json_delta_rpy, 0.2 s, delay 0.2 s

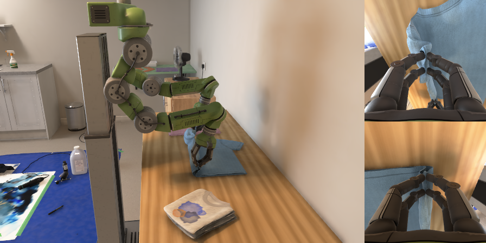R 332 -178 61, -29 1 -96, -96 1 29, 0, tips 19 -7 146, 18 9 148, -18 8 147, -18 -7 146. L 366 109 121, -30 0 -96, 93 -25 -29, 0, tips 19 8 146, 18 -8 147, -18 -6 147, -18 9 146. Base. Camera 117 -1347 688, 11 93 -34, 99 -12 -1

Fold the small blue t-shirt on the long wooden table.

{"right": {"position": {"x": 5.7, "y": -0.1, "z": -5.1}, "rotation": {"roll": -0.1, "pitch": 2.7, "yaw": 0.0}}, "left": {"position": {"x": 16.4, "y": 0.0, "z": -13.8}, "rotation": {"roll": -1.8, "pitch": 2.6, "yaw": -4.0}}}
